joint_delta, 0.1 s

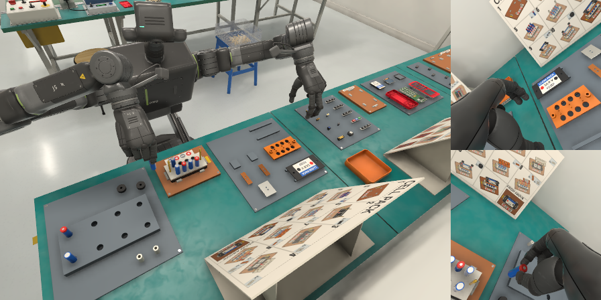R joints 143 44 -83 109 87 -95 66, 536 -163 156, 1 0 -100, 100 -3 1, 2, tips 15 36 124, 16 59 126, 7 45 62, -10 43 56, -22 41 51. L joints 138 66 -80 103 86 -91 36, 553 338 148, 0 0 -100, -100 0 0, 73, tips 15 -3 124, 24 -91 125, 6 -91 125, -10 -41 66, -21 -39 60. Torso joints 72. Base. Camera 960 -217 639, -55 37 -75, 50 86 5

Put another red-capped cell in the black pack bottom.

R514444498527521497579498t502512496i502488496m500500500r500500500l500500501 L499500499500500501500501t500501500i500500500m500500500r500500499l500500500 B500500500
